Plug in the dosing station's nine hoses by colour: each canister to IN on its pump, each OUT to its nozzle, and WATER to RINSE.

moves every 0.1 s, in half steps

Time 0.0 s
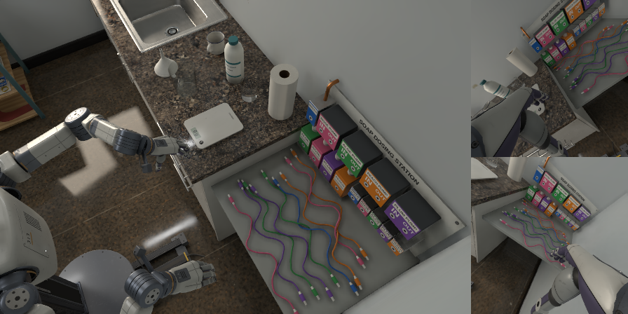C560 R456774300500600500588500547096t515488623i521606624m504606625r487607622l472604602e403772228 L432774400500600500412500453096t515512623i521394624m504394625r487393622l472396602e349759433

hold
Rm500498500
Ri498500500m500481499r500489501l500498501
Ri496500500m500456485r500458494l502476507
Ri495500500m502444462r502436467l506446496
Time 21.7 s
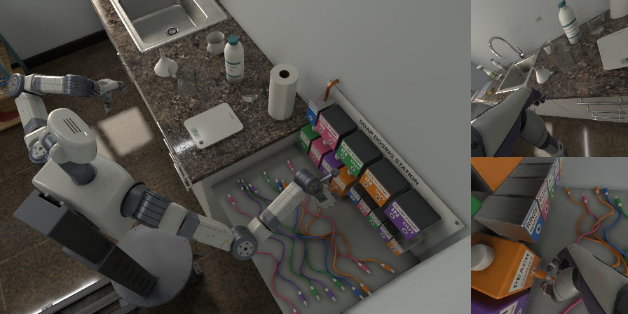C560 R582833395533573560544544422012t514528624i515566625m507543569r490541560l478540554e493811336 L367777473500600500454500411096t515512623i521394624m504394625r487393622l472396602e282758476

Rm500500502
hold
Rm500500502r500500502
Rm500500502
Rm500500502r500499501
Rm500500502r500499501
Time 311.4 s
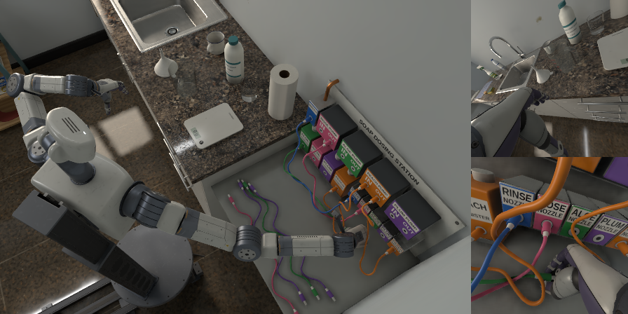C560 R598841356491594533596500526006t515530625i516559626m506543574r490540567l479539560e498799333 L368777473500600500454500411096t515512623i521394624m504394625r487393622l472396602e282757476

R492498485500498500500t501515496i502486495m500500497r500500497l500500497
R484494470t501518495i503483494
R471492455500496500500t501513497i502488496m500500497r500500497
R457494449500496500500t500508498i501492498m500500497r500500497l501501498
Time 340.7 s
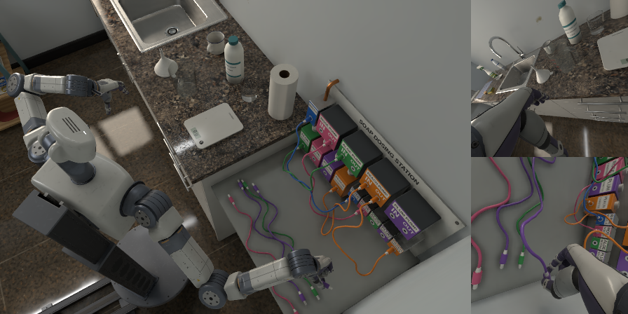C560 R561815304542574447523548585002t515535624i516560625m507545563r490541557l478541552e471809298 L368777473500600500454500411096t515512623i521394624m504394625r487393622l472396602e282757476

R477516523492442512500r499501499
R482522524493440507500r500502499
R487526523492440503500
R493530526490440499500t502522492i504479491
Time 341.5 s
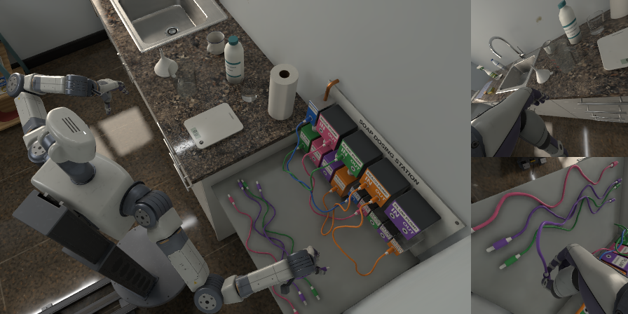C560 R564826317575564483461564567002t515535624i516560625m507545563r490543556l478542551e467808294 L368777473500600500454500411096t515512623i521394624m504394625r487393622l472396602e282757476

R573512547490466469500t502514495i502485495
R581500548492476466500t502517494i503483494
R585488546496486472500t502519493i503480492
R586482545499492480500t502521492i503478491
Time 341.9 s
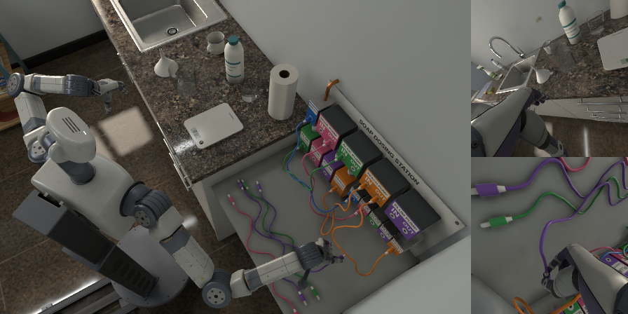C560 R581825327588547492466574557002t515535624i516561625m507545563r490543556l478542551e473807298 L368777473500600500454500411096t515512623i521394624m504394625r487393622l472396602e282757476

R587474543t503524490i504475489
R589474542501500496500t503525489
R590472540
R587476540t503525490
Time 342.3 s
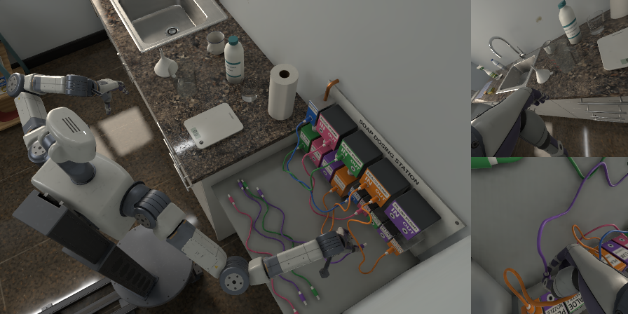C560 R599820335589544493468575557001t515536624i516561625m507545563r490543556l478542551e488796306 L368777473500600500454500411096t515512623i521394624m504394625r487393622l472396602e282757476

R574480537
R563488532
R539492519
hold
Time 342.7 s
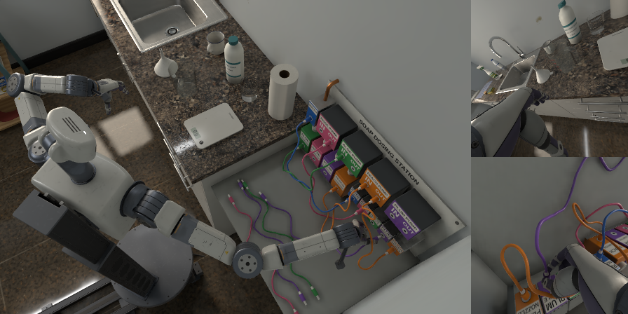C560 R611818340590544493468575558002t515536624i516561625m507545563r490543556l478542551e498783315 L368777473500600500454500411096t515512623i521394624m504394625r487393622l472396602e282757476

Rt502523491i503476490
R499500499t501516495i502483494
Rt501511497i499488496
Ri494488496
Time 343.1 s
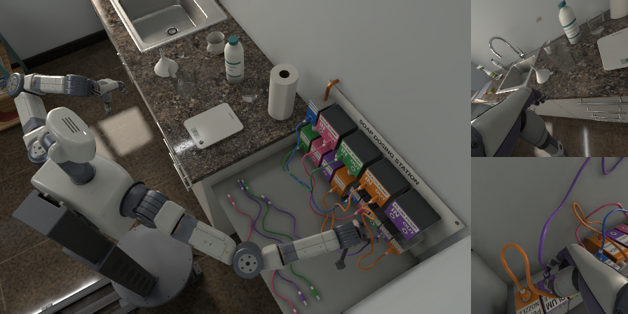C560 R610818340590544493468575558002t512536624i517561626m507545563r490543556l478542551e498783316 L368777473500600500454500411096t515512623i521394624m504394625r487393622l472396602e282757476

hold
Rt503512496
hold
hold
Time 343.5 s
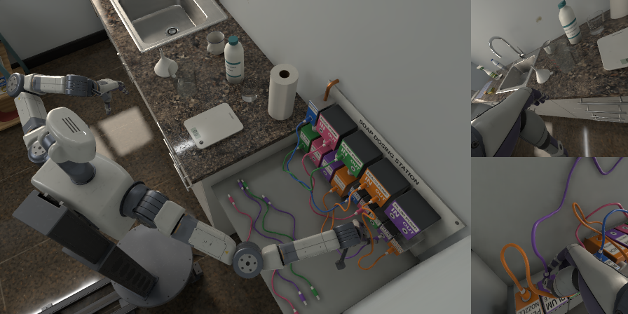C560 R610818340590544493468575558002t514536624i515561626m507545563r490543556l478542551e498783316 L368777473500600500454500411096t515512623i521394624m504394625r487393622l472396602e282757476

hold
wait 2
R501500501499498501500
R504500501499496501500
R506500503
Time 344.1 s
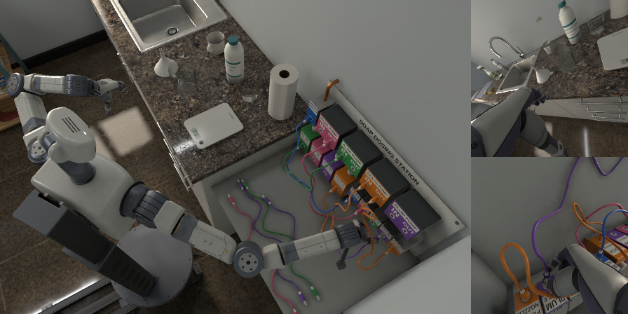C560 R611818340589544494467575557002t514536624i515561626m507545563r490543556l478542551e499782316 L368777473500600500454500411096t515512623i521394624m504394625r487393622l472396602e282757476

R507500504
R509500505
R509498505
hold
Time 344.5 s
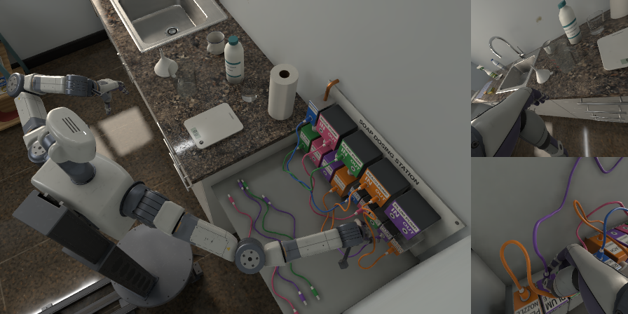C560 R612818341589544494466575557002t514536624i515561626m507545563r490543556l478542551e500781319 L368777473500600500454500411096t515512623i521394624m504394625r487393622l472396602e282757476

hold
Rt502513496i503484495
R501500501i502486495
Rt502512496
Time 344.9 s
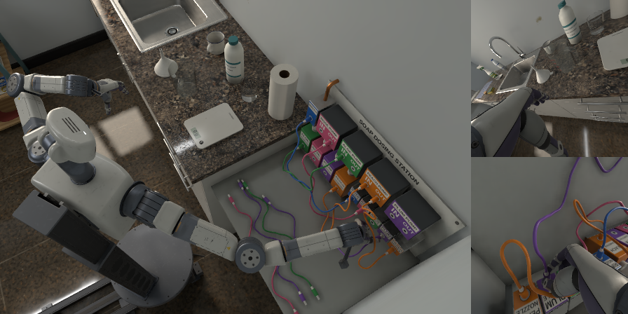C560 R613818341589544494466575557002t515536624i516561626m507545563r490543556l478542551e500781319 L368777473500600500454500411096t515512623i521394624m504394625r487393622l472396602e282757476

hold
Rt502515495i503483494
Rt502517494i503481493
Rt502523491i504476490
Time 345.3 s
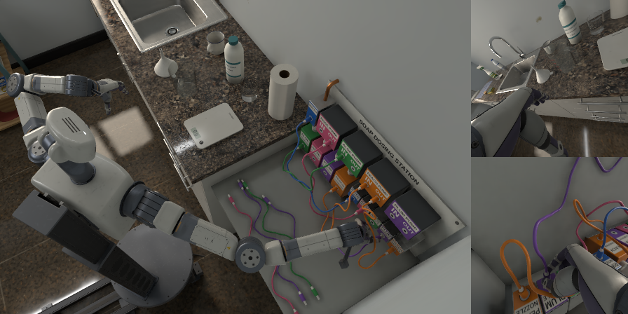C560 R613818341589544494466575557002t515536624i515561626m507545563r490543556l478542551e500781319 L368777473500600500454500411096t515512623i521394624m504394625r487393622l472396602e282757476

R503498500t503526489i505473488
R506498500t503524490i503475489
R506502503t503525489i499474488
R509500505t504527488i503471486
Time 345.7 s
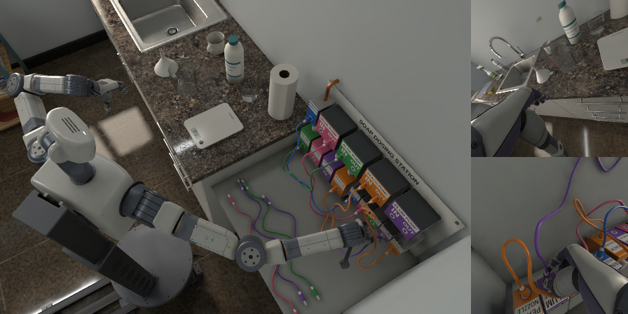C560 R613818341589545494466575557001t514537624i516561626m507545563r490543556l478542551e501781320 L368777473500600500454500411096t515512623i521394624m504394625r487393622l472396602e282757476

R509498505i505471487
R509498505
R507498504
R507498504
